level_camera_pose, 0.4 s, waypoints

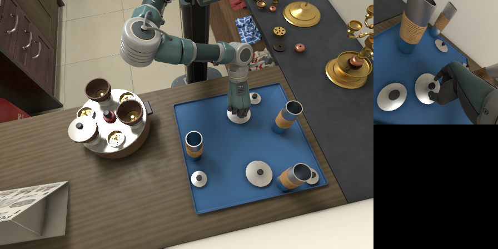R 163 766 418, 0 100 1, 11 1 -99, 18, tips 15 23 124, 15 70 125, 6 43 74, -10 40 66, -22 39 59. Base. Camera 811, -5 90 43, 100 5 0
R541692355500600501511501401018t500500500i500500500m500500500r500500500l500500500 B500500500

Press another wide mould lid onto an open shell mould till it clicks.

R541694354500600501511501401018i500499500r500500499
